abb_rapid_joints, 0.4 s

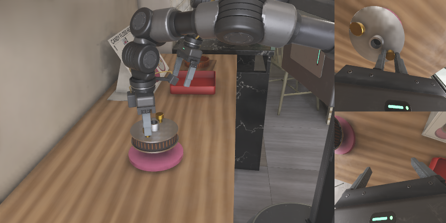R joints 115 25 -108 120 -69 -3 -10, 521 -143 147, 33 9 -94, 25 -97 0, 110. L joints 109 7 -122 58 -74 32 145, 653 170 123, 0 0 -100, -8 100 0, 24. Torso joints 704. Base. Camera 629 941 562, -4 -89 -45, -100 7 -5
T_ROB_R: MoveAbsJ [115.5,24.9,-107.8,119.6,-69.0,-2.9,-10.4], vmax, fine, tool0;
T_ROB_R: g_MoveTo 110.0;
T_ROB_L: MoveAbsJ [108.8,6.6,-122.5,58.1,-74.1,31.7,144.9], vmax, fine, tool0;
T_ROB_L: g_MoveTo 24.2;
Set_torso [704.5];
Set_base [0.0,0.0,0.0];

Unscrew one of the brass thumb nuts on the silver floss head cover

T_ROB_R: MoveAbsJ [115.4,25.0,-107.9,119.6,-69.0,-2.9,-10.6], vmax, fine, tool0;
T_ROB_L: MoveAbsJ [108.6,6.4,-122.5,57.6,-74.2,31.8,144.8], vmax, fine, tool0;
T_ROB_L: g_MoveTo 39.2;
Set_base [0.2,0.0,0.0];
